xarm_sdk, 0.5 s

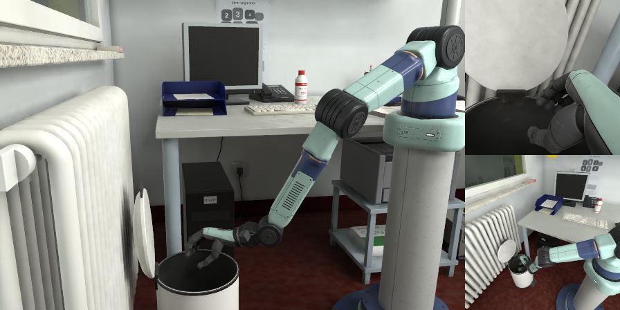R 510 -487 382, 45 -45 -77, 4 -85 52, 33, tips 15 23 124, 21 71 126, 4 71 125, -13 72 122, -28 73 109. Camera 1298 220 960, -78 -57 -24, -59 81 0
arm.set_servo_cartesian([510.0, -486.8, 382.1, 146.2, -21.4, 16.7])
arm.set_gripper_position(295)
arm.move_thumb(15.4, 22.8, 124.4)
arm.move_index(20.8, 71.0, 125.7)
arm.move_middle(4.3, 71.1, 125.1)
arm.move_ring(-12.6, 71.5, 121.5)
arm.move_little(-27.6, 73.2, 109.4)

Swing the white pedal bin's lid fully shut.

arm.set_servo_cartesian([525.6, -497.8, 452.5, 145.4, -17.2, 22.5])
arm.set_gripper_position(407)
arm.move_thumb(15.3, 15.8, 124.4)
arm.move_index(20.8, 76.9, 125.7)
arm.move_middle(4.3, 77.1, 125.1)
arm.move_ring(-12.6, 77.5, 121.5)
arm.move_little(-27.6, 79.2, 109.4)
